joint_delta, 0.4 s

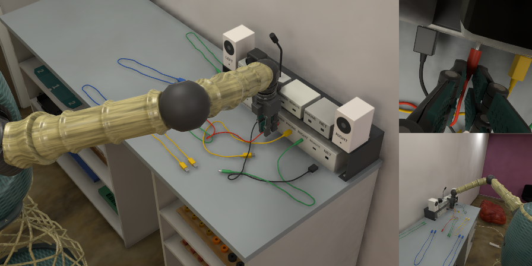R joints 124 48 33 89 -67 -57 29, 824 -449 904, 11 0 -99, -6 -100 0, 11. Torso joints 614. Base. Camera -214 -1402 2202, 45 57 -68, 76 -65 -4

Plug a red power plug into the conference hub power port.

R494494504486506499493489 B500500500
